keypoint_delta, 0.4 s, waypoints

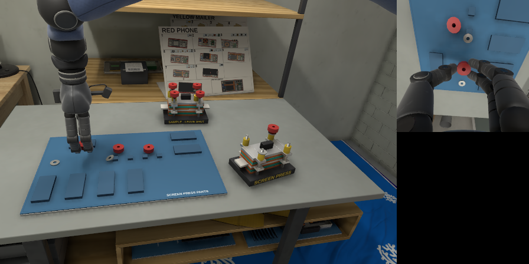R -279 450 649, 0 100 0, 25 0 -97, 21, tips 0 -23 176, 15 21 178, -15 21 178. Base. Camera 522, 4 52 85, 100 -7 0

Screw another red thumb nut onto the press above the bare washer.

R528406497498499484504499517t500511496i500491497m500491497 B500500500
